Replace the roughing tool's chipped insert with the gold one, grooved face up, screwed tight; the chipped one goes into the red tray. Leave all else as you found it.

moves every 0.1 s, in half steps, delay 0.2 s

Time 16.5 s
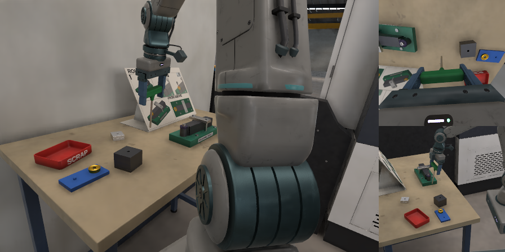C519 R472538412493599516456511411083e511446329

R460510446482578502500
R464514447481574500500
R468518453484568498500
R477526469488548498500
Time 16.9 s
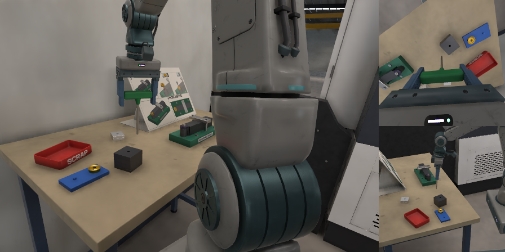C519 R462539399497600507411500455083e509446327

R487532483494526500500
R494524494497512501500
hold
hold
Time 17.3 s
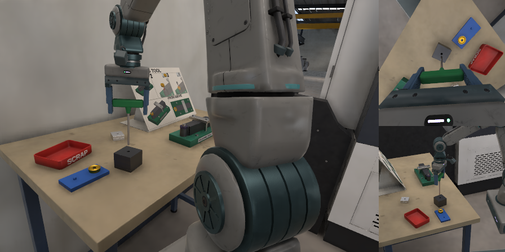C519 R458545393499600500401499483083e506447329

hold
R502500501
R503504499
R501508498
R501510498
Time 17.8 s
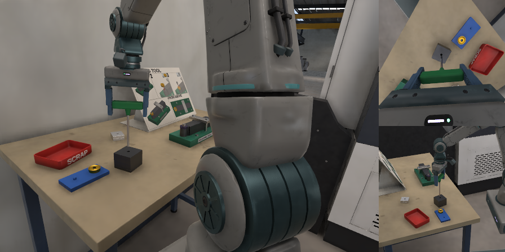C519 R458545393498600500401498484083e505447329

R501510496
R501512496
R501512498
R500512500
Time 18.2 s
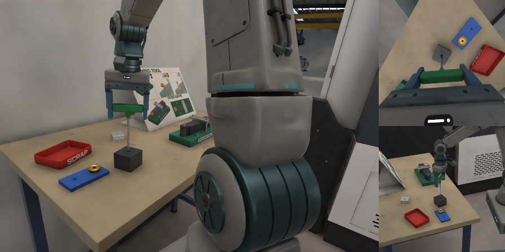C519 R458548392498600500401498484083e505447329

R500510500
R500506500
hold
hold
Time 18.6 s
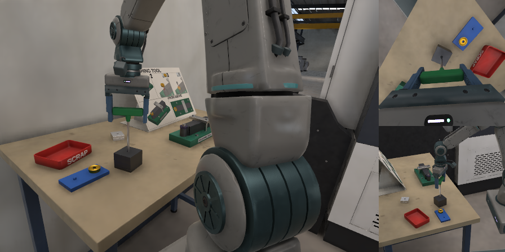C519 R458550392498600500401498484083e505448330

hold
R500518500
R500536500
R500544500
R502538501
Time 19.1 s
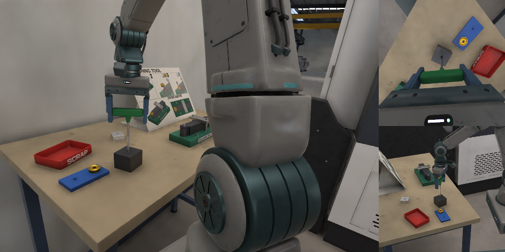C519 R458551392498600500401498484083e504448331

R502522501
R500508500
hold
hold
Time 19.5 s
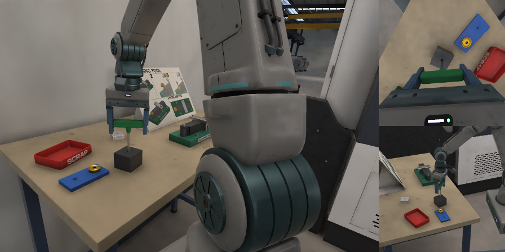C519 R458559392498600500401498484083e503449335

R500500500500500500527
hold
hold
hold
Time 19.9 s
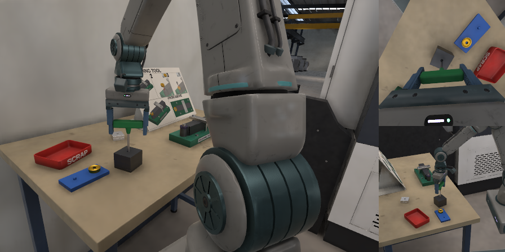C519 R458559392498600500401498484091e503449335

R500496500
R500474500
R501448503500502500500
R509432512506516502500
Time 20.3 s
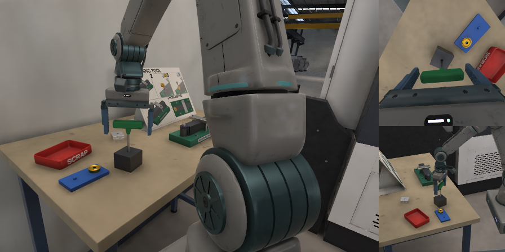C519 R458559392498600500401499484110e503449335

R519432526511536506500
R527458539515556512500
R533486552517570517500
R535504557516576521500
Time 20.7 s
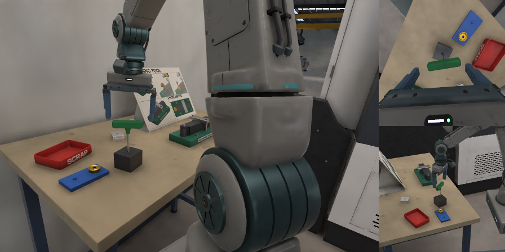C519 R460547395497600504400497497110e506447328

R537508558514578522500
R539508556509578522500
R541508557505580521500
R541510557501580522500
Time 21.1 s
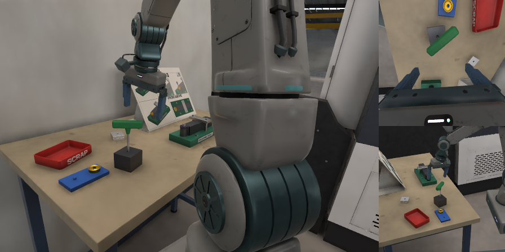C519 R467546406490598519413482547110e508446326

R540512554498578523500
R542512555496578522500
R542512555493580519500e496512537
R541514553490580518500
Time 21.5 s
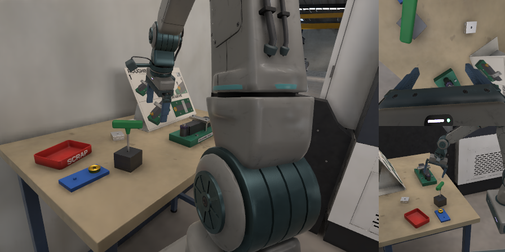C519 R475548418489596527457471585110e508447330

R543516551487580519500
R541518551486578516500
R542518549481578512500
R541520546475578510500
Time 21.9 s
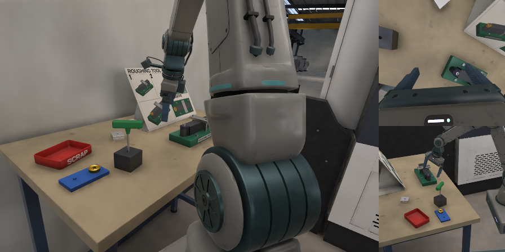C519 R484551429492596526515475596110e506450339

R542520544472576507500
R540524542473574503500
R533528537475566500500
R525534526482548498500
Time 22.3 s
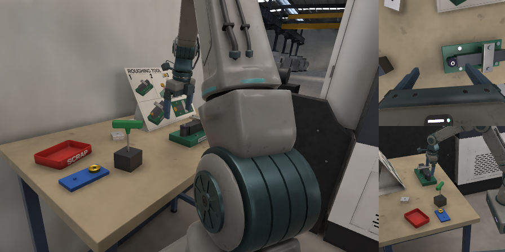C519 R493555439496599513566493575110e502458352

R516534516490526499500
R507522505496510499500
R502508501
hold
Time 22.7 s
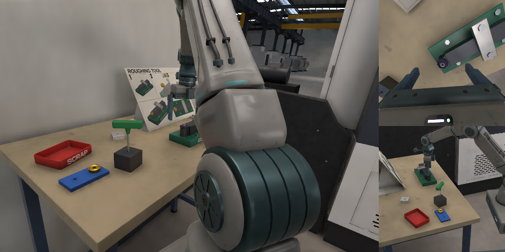C519 R499561444499600500589501547110e498467364

hold
R500500500500500500460
R499504502500500500460
R499508502502500501460
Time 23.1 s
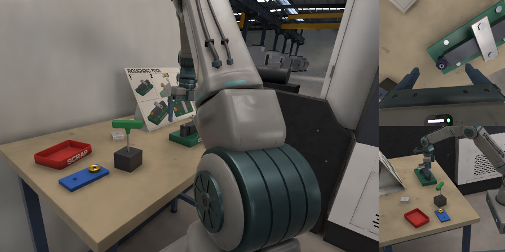C519 R499563444500600500589500546110e498468364

R497512501502500501460
R498512499500500500462
R498512499
R500510500
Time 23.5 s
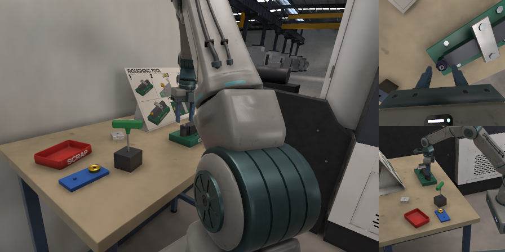C519 R499564445500600500589500545031e498468364

R500510500
R502512501
R502512501
R500512500
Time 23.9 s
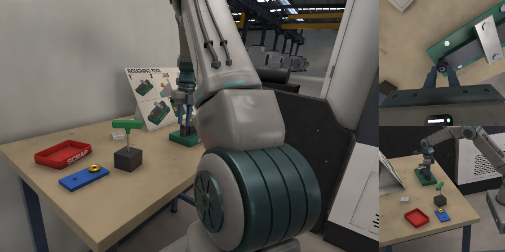C519 R498566445500600500589500546023e498469365

R498512499
R500512500
R500500500
hold
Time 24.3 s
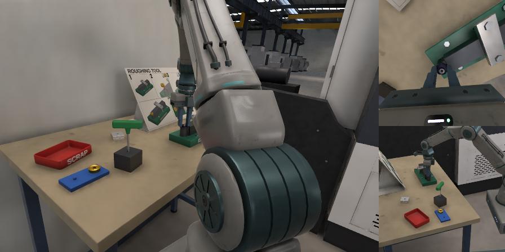C519 R499568445500600500589500545023e497469366

hold
hold
hold
hold
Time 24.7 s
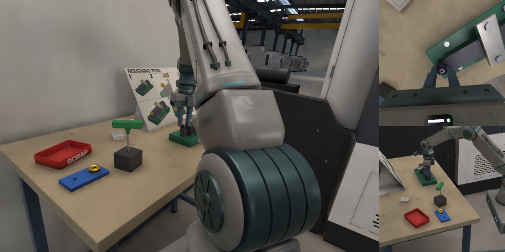C519 R499568445500600500589500546023e497470366

R500500500500478500476
R500500500500454500500
R500500500501426498500
R500500500503406499500
R500500500502394501500
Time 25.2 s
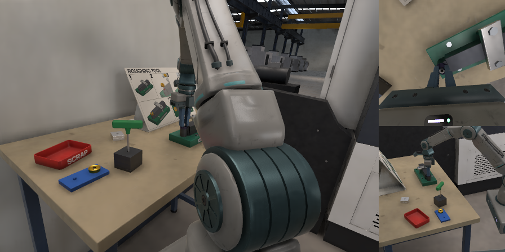C519 R499568445500600500584500555012e499469366

R500500500500392500500
R500498500501394498500
R500498500501394498500
R499498502501392498500e537498504
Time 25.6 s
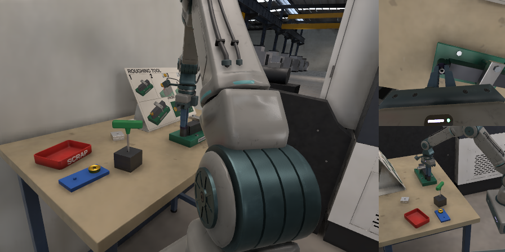C519 R499568445500600500521500598011e504468367

R501498503501392498500
R501498503502394501500
R501498503502394501500
R499498502502394501500
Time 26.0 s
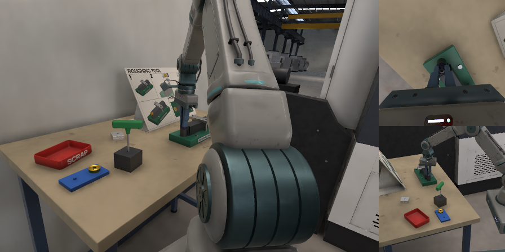C519 R499568444500600500447500584011e511468368

R499498502501392498500
R499498502503392499500
R499498502503394499500
R499498502502394501500
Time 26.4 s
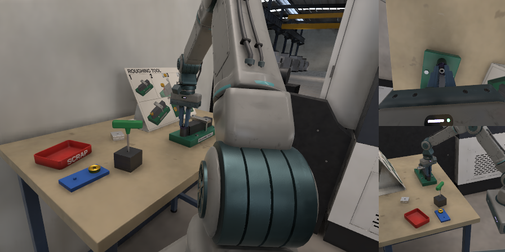C519 R499568444500600500403500523011e517468368

R499498502500392500500e536508506
R499498502501392498500
R499498502503394499500
R499498502503394499500
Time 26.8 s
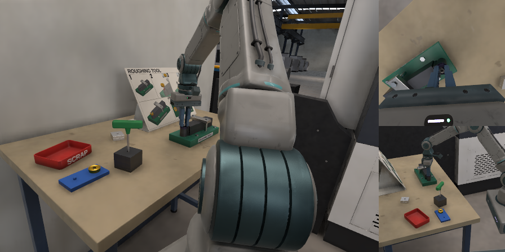C519 R499568444500600500415500448011e523470369

R499498502502392501500
R499498502500392500500
R499498502501394498500e535516508
R499498502503394499500
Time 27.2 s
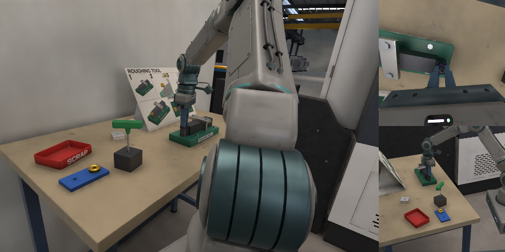C519 R499568445500600500476500403011e529471371

R500496500502394501500
R500496500500392500500
R500496500500396500500
R500496500500414500500
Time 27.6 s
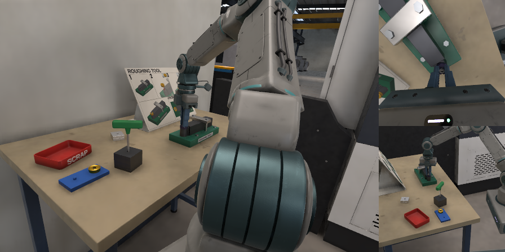C519 R499568445500600500550500414011e536475372

R500496500502438501500
R500496500502466501500
hold
hold
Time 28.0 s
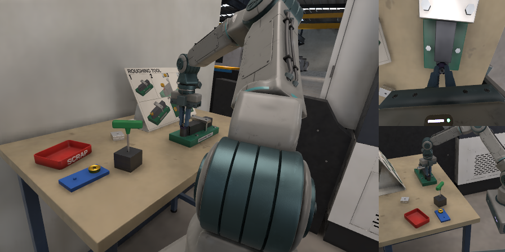C519 R499568445500600500591500460011e541478374

R500498500500522500514
R500498500500548500509
R500498500500576500500e483488494
R498500499499594502500
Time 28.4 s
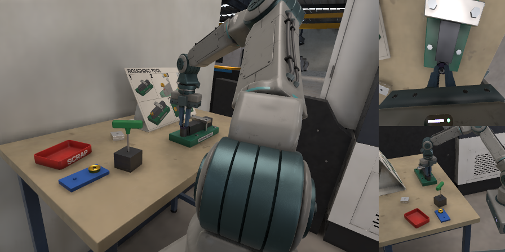C519 R499568445500600500591500460023e541478373

R501500498499604502500
R501500498499606502500
R498500499497608501500
R500500500497608501500
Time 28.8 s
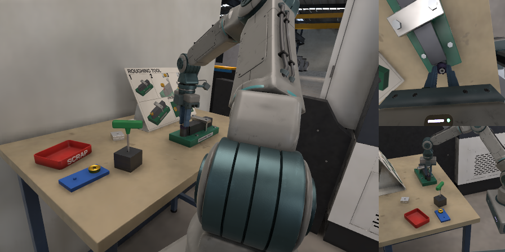C519 R499568445500600500550500413020e536474372

R499500502500606500500
R500500500500606500500
R498500499499608502500e474492495
R500500500499608502500
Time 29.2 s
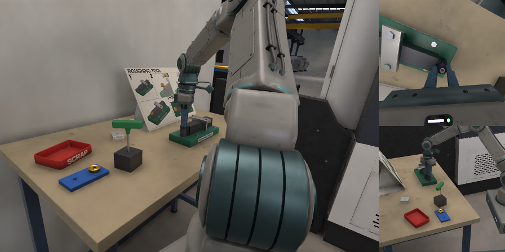C519 R499568445500600500474500403020e529471371

R501498498497606501500
R499498497498606499500
R500500500500606500500
R500500500499608502500
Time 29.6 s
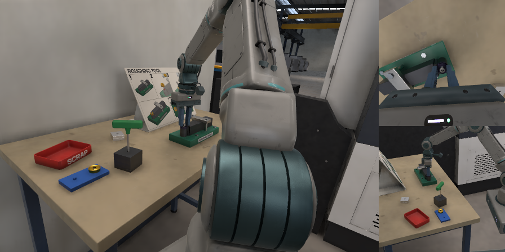C519 R499568445500600500414500449020e523469369

R500500500499608502500
R500500500499606502500e476498496
R500500500500606500500
R502500501500606500500
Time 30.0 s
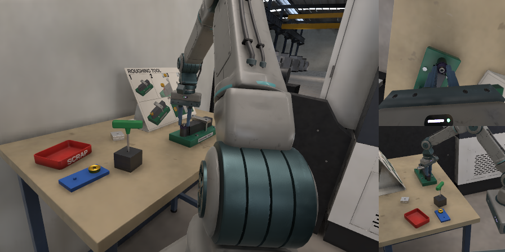C519 R499568445500600500403500525020e516468368

R497500501499606502500
R498500499499608502500
R501500498499608502500
R500500500499606502500
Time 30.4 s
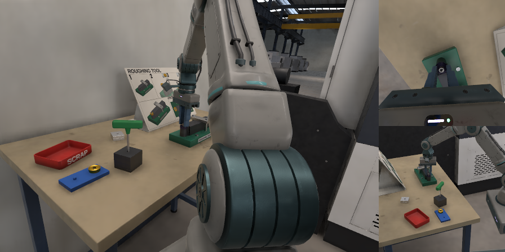C519 R498568445500600500448500585020e510468367

R500500500497606501500e477502498
R500500500497606501500
R500500500500608500500
R500500500500604500500
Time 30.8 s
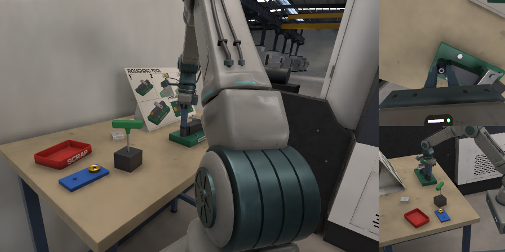C519 R499568445500600500523500597020e504468366

R500500500500586500500
R500500500500562500500
R500500500500534500500
hold
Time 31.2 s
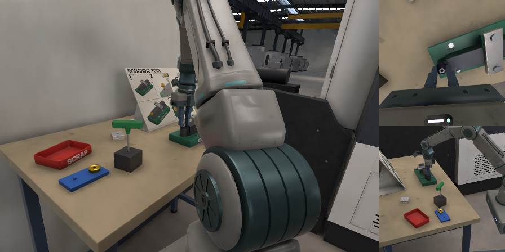C519 R499568445500600500581500558020e498469366

hold
hold
R500500500500478500479
R500500500500452500500
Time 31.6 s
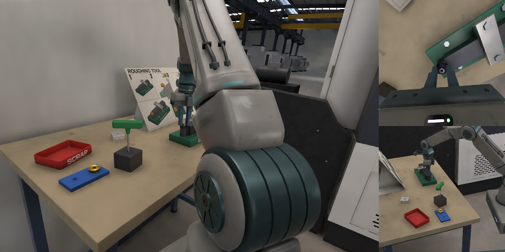C519 R499568445500600500589500545020e497469366

R500500500500424500500
R500500500501406498500
R500500500501396498500e535494504
R502500501500392500500
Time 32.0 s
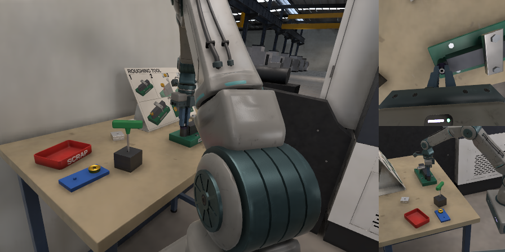C519 R498568445500600500571500571012e499469366

R502498501500392500500
R502498501503394499500
R502498501503394499500
R501498503501394498500
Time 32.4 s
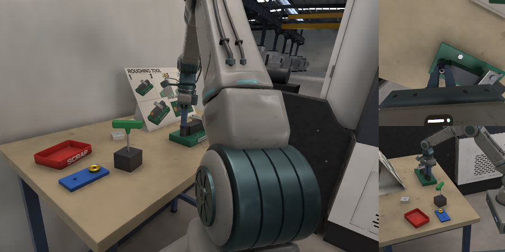C519 R498568445500600500502500600012e506468367

R501498503501394498500
R501498503500392500500
R501498503502392501500e537504504
R501498503503394499500
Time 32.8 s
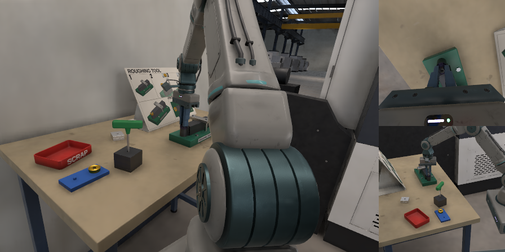C519 R498568444500600500432500573012e511468367

R501498503503394499500
R501498503503392499500
R499498502500392500500
R499498502501394498500
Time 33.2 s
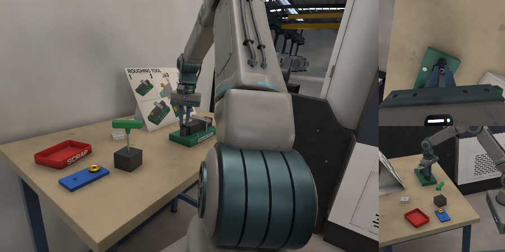C519 R499568444500600500400500504011e518469368

R499498502503394499500e533508508
R499498502502392501500
R499498502502392501500
R499498502503394499500
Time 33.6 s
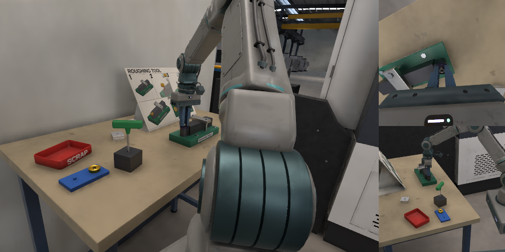C519 R499568444500600500426500433011e524470369

R499498502501394498500
R499498502501394498500
R499498502502392501500
R500498500502392501500e537518509
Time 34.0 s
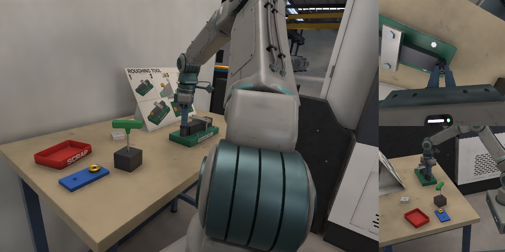C519 R499568445500600500495500400011e531472371

R500498500500394500500
R500498500500398500500
R500498500502414501500
R500498500502438501500
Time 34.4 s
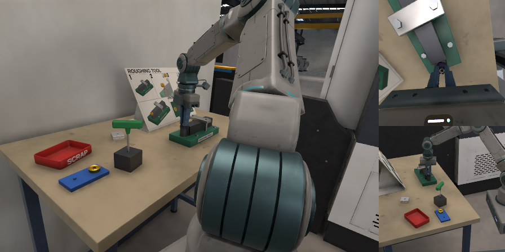C519 R499568445500600500566500425011e538476373

R500498500501466498500
R500498500500488500500
hold
hold
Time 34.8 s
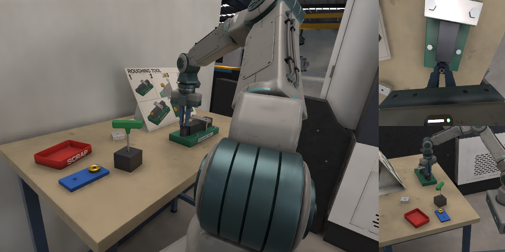C519 R499568445500600500593500464011e541478373

hold
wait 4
R501498498500522500514
R501498498500546500509
R498498499500574500500
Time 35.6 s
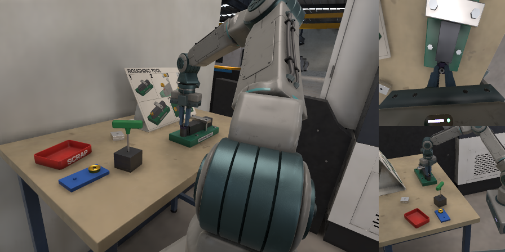C519 R499568445500600500593500464011e541478373

R498500499500594500500e477486494
R500500500499606502500
R500500500499608502500
R500500500499606502500
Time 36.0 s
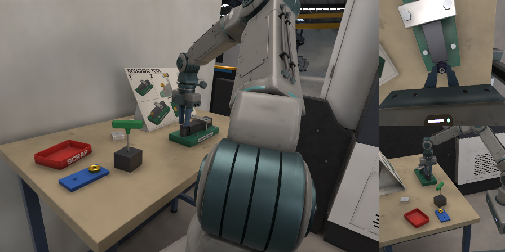C519 R499567445500600500565500424020e537475372

R498498499500606500500
R500500500500608500500
R500500500499608502500
R500500500497606501500
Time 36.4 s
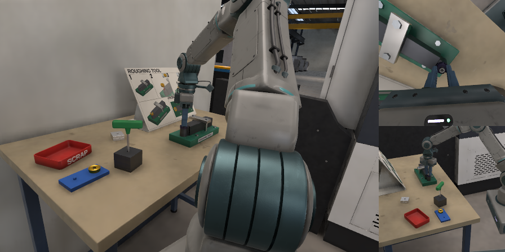C519 R499567445500600500503500400020e531472370

R500498500497606501500e476492496
R498498499499606502500
R500500500500608500500
R500500500500608500500
